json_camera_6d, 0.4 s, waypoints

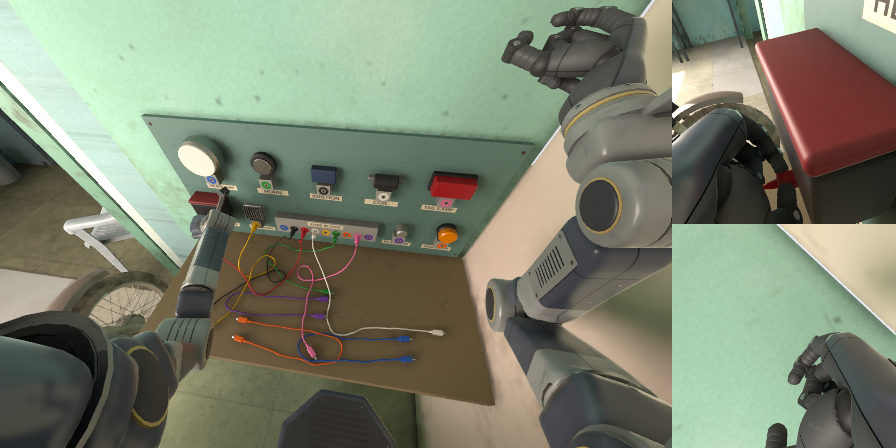R 228 -228 281, -50 -72 49, 85 -50 13, 24, tips 16 20 106, 16 74 107, 7 44 74, -10 40 66, -21 39 60. L -430 10 863, -2 19 98, 99 15 -1, 2, tips 17 -33 107, 19 -56 109, 7 -45 62, -10 -44 55, -22 -41 51. Base. Camera 757, 0 -65 -76
{"right": {"position": [0.228, -0.228, 0.281], "rotation": [-0.156, -0.480, -0.863, 0.854, -0.504, 0.127], "gripper": 0.024, "thumb": [0.016, 0.020, 0.106], "index": [0.016, 0.074, 0.107], "middle": [0.007, 0.044, 0.074], "ring": [-0.010, 0.040, 0.066], "little": [-0.021, 0.039, 0.060]}, "left": {"position": [-0.430, 0.010, 0.863], "rotation": [0.149, -0.970, 0.194, 0.989, 0.149, -0.014], "gripper": 0.002, "thumb": [0.017, -0.033, 0.107], "index": [0.019, -0.056, 0.109], "middle": [0.007, -0.045, 0.062], "ring": [-0.010, -0.044, 0.055], "little": [-0.022, -0.041, 0.051]}, "base": [0.000, 0.000, 0.000]}

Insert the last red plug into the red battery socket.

{"right": {"position": [0.228, -0.228, 0.281], "rotation": [-0.154, -0.479, -0.864, 0.854, -0.504, 0.127], "gripper": 0.024, "thumb": [0.016, 0.020, 0.106], "index": [0.016, 0.074, 0.107], "middle": [0.007, 0.044, 0.074], "ring": [-0.010, 0.040, 0.065], "little": [-0.021, 0.039, 0.060]}, "left": {"position": [-0.428, 0.006, 0.866], "rotation": [0.104, -0.976, 0.190, 0.994, 0.109, 0.020], "gripper": 0.000, "thumb": [0.021, -0.062, 0.085], "index": [0.025, -0.027, 0.081], "middle": [0.007, -0.045, 0.062], "ring": [-0.010, -0.044, 0.055], "little": [-0.022, -0.041, 0.051]}, "base": [0.000, 0.000, -0.001]}
